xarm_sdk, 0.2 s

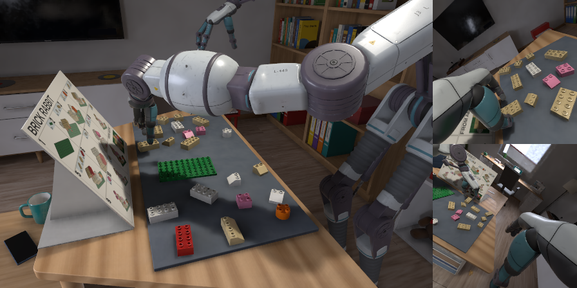R 445 -532 267, 0 0 -100, 100 0 0, 119, tips 21 -14 152, 30 130 154, 6 130 155. L 798 -208 61, 1 -3 -100, -15 99 -3, 25, tips 21 -26 153, 22 -90 155, 8 -54 93. Camera 864 662 471, -29 -84 -47, -95 32 1
right.set_servo_cartesian([445.3, -531.7, 266.8, 179.9, 0.0, 90.0])
right.set_gripper_position(850)
right.move_thumb(21.3, -13.6, 151.9)
right.move_index(29.9, 129.6, 153.6)
right.move_middle(5.7, 130.3, 154.5)
left.set_servo_cartesian([798.4, -207.9, 60.9, -178.1, 0.0, -171.2])
left.set_gripper_position(182)
left.move_thumb(21.3, -26.0, 153.4)
left.move_index(22.2, -89.8, 154.8)
left.move_middle(8.2, -54.1, 92.6)

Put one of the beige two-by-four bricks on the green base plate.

right.set_servo_cartesian([445.5, -532.0, 266.5, 179.9, 0.0, 89.9])
right.move_thumb(21.2, -13.5, 151.9)
left.set_servo_cartesian([798.9, -210.4, 39.7, -178.1, 0.1, -171.2])
left.set_gripper_position(184)
left.move_thumb(21.4, -25.5, 153.1)
left.move_index(21.3, -89.9, 154.5)
left.move_middle(8.1, -54.1, 92.7)
